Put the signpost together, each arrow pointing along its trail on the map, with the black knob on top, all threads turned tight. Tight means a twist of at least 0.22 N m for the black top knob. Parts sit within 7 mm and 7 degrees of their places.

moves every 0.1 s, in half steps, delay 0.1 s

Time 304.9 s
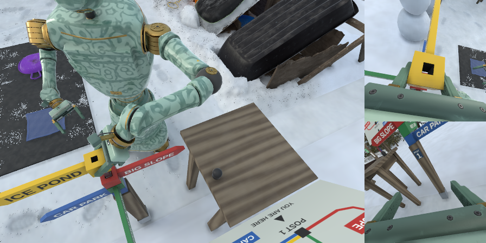C556 R369717390565530431424529441110e323667492 L441646307434569469458500591056e530619373

L500524502
L500522502
L500524502
L500532502
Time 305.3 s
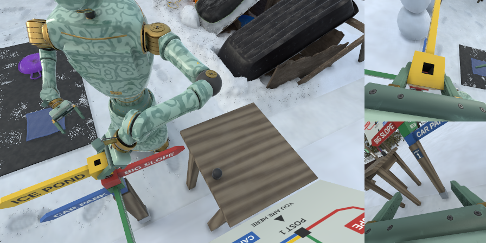C556 R369717390565530431424529441110e323667492 L441653307434569469458500591056e530622373

L500540500
L500540500
L500536502
L500526502
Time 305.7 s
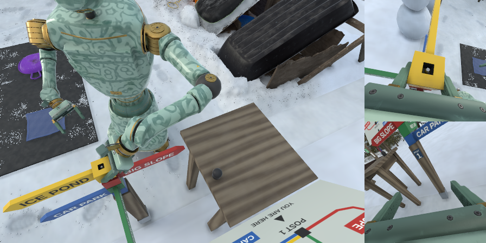C556 R369717390565530431424529441110e323667492 L441662307434569469458500591056e530626373

L500518500
L500508500
hold
hold
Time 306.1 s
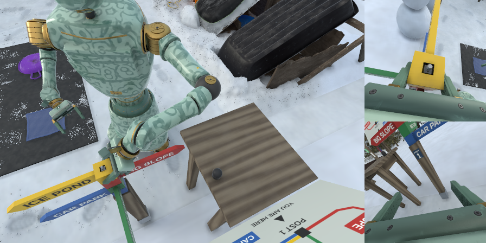C556 R369717390565530431424529441110e323667492 L441665308434568469458500591056e530628374

L500500500500500500526
hold
hold
hold
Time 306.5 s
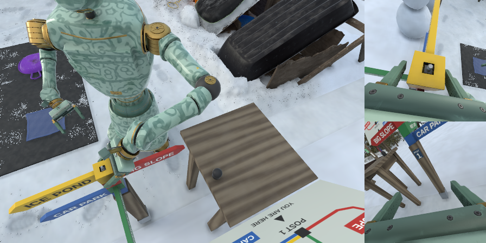C556 R369717390565530431424529441110e323667492 L441665307434568469458500591082e530628374

L502496502
L514484509
L531468517
L551450522
L563444526502496498500
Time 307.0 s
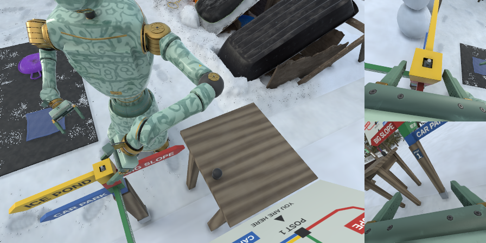C556 R369717390565530431424529441110e323667492 L445661310434568469458500591082e533627376

L573458523504486492500
L579476517508474488500
L580498509509468486500
L580512505509468486500e525480533
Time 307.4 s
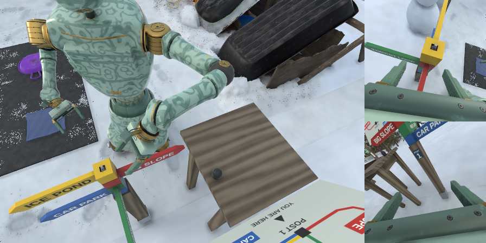C556 R369717390565530431424529441110e323667492 L461653314443573464446500584082e542621384

L578520503511468486500
L574518503513468485500
L574520503514468487500
L576520503514468487500
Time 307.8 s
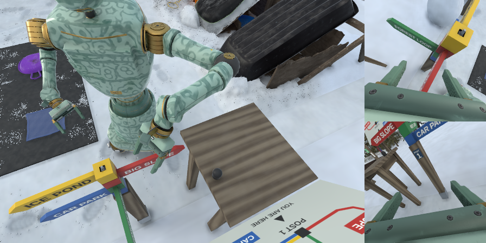C556 R369717390565530431424529441110e323667492 L478657314460582459427499569082e547618391

L574522505514468487500
L572524505516468489500
L572524507516468491500
L572524507516468491500
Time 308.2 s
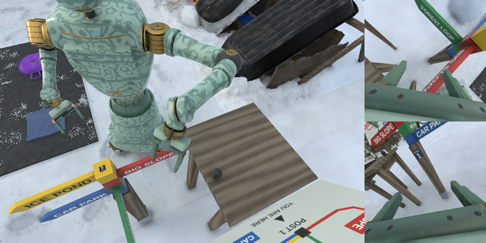C556 R369717390565530431424529441110e323667492 L492662315475588460415499552082e550618395

L570526507516468491500
L570528507518466491500
L568530507518468493500
L568532507518468495488
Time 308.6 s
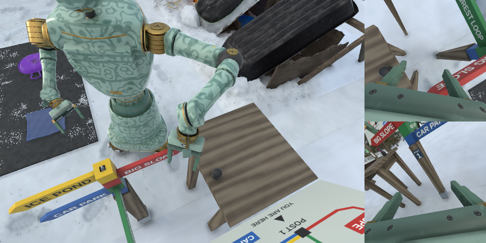C556 R369717390565530431424529441110e323667492 L508668317489594467404500530082e551618397

L566532509518468497500
L564532509518468497500
L562534508516468497500e498498496
L562534508516468499500
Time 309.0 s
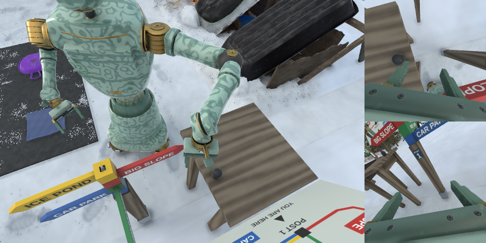C556 R369717390565530431424529441110e323667492 L524676319499598480400499503070e551619397

L562534508518468501500
L560534510518468501500
L554530508514472501500
L546528508512476504500
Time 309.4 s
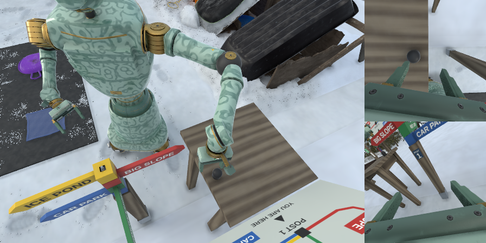C556 R369717390565530431424529441110e323667492 L538684320501600493402500479070e550620395

L536522505510480504500
L526516503508486502500
L514506501504492500500
L504500502
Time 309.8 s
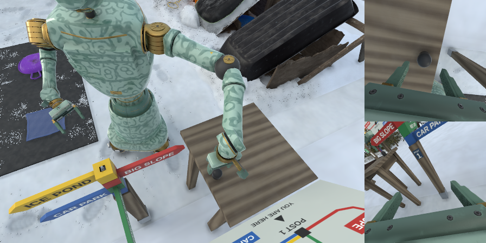C556 R369717390565530431424529441110e323667492 L545688321500600500406500466070e549622393

hold
hold
L500514500
L502532498500502500500
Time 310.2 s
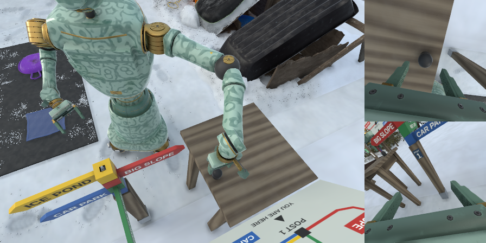C556 R369717390565530431424529441110e323667492 L545688321500600500406500466070e549622393

L504544498
L504546498
L502542498
L502536498
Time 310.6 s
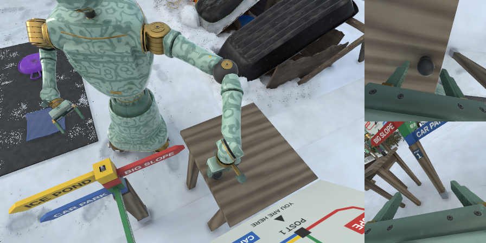C556 R369717390565530431424529441110e323667492 L546698321500600500406500466070e548625391

L502526500
L502516500
hold
hold
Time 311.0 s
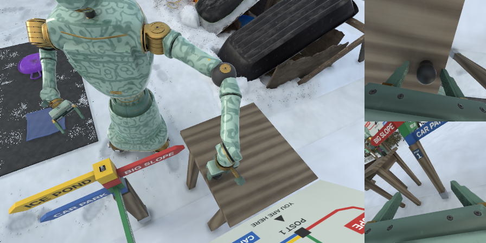C556 R369717390565530431424529441110e323667492 L546703321500600500406500466070e546628390

L500498500500500500460
hold
hold
hold
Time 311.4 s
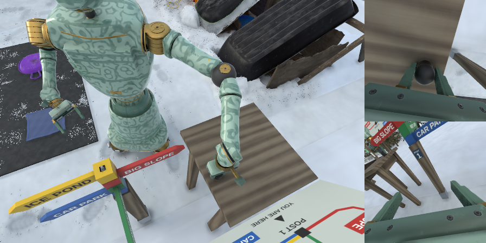C556 R369717390565530431424529441110e323667492 L546703320500600500406500466040e546628390

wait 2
L500478502
L500454502
L498428502
L496414500500498500500
